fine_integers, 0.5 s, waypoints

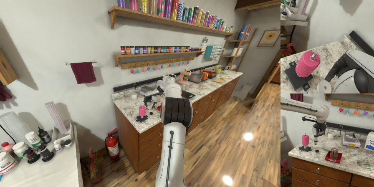R 630 -291 98, 0 0 -100, 84 54 0, 20, tips 21 38 176, 21 98 178, 9 62 93, -14 58 83, -30 58 75. Base. Camera 24 113 599, 80 -40 -45, -45 -89 0
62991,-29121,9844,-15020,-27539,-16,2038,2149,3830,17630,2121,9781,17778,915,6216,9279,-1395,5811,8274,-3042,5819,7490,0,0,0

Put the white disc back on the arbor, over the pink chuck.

61979,-23227,17352,-14991,-27514,-16,576,2220,4665,17464,2213,8976,17635,915,6360,8882,-1413,6024,8017,-3051,5935,7245,1,11,1
